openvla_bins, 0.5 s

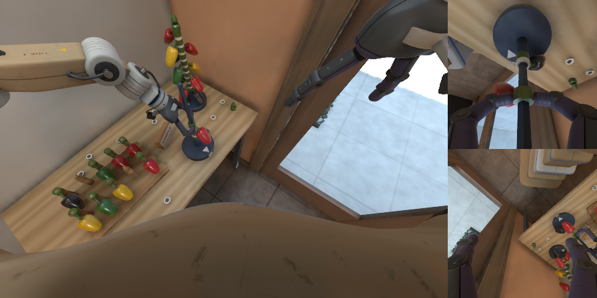R 186 -86 270, -1 31 95, -100 8 -4, 126, tips 0 -75 146, 0 74 147. L -110 -86 591, 49 35 80, -12 -88 46, 21, tips 0 21 129, 0 -17 130. Base. Camera 1437, 0 -45 -89

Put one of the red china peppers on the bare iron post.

128 128 128 128 128 128 255 128 128 128 128 128 128 128 145 162 128 128 128 13 128 128 128 128 128 128 128 128 128
